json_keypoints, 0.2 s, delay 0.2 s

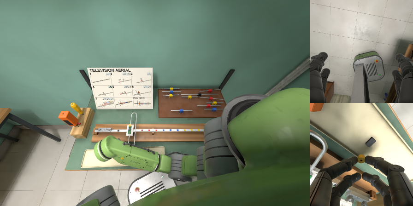R 358 98 54, 30 6 -95, -35 94 -5, 11, tips 18 -13 147, 18 14 147, -18 8 145, -18 -8 145. L 19 541 134, 0 0 -100, 96 -28 0, 126, tips 18 74 147, 18 -74 147, -18 -74 147, -18 74 147. Base. Head -25 55. Camera 96 -28 771, 52 -24 -82, -42 -91 0
{"right": {"points": [322.0, 90.5, 167.7, 363.6, 83.2, 54.3, 352.8, 112.6, 52.8], "thumb": [18.2, -13.4, 146.8], "index": [18.4, 14.0, 146.8], "middle": [-18.4, 8.0, 144.7], "ring": [-18.4, -8.3, 144.6]}, "left": {"points": [19.1, 541.0, 254.1, 89.2, 520.8, 134.0, -51.0, 561.9, 134.2], "thumb": [18.4, 74.0, 146.6], "index": [18.4, -74.1, 146.5], "middle": [-18.4, -74.1, 146.5], "ring": [-18.4, 74.1, 146.5]}, "base": [0.0, 0.0, 0.000], "head": [-0.436, 0.961]}

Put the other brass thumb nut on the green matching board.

{"right": {"points": [343.5, 73.8, 187.4, 371.9, 72.1, 70.4, 356.1, 84.0, 68.0], "thumb": [18.2, -8.4, 144.8], "index": [18.4, 7.0, 144.3], "middle": [-18.4, 6.0, 144.2], "ring": [-18.4, -6.3, 144.2]}, "left": {"points": [19.2, 541.0, 254.1, 89.3, 520.9, 134.0, -50.9, 562.0, 134.2]}}
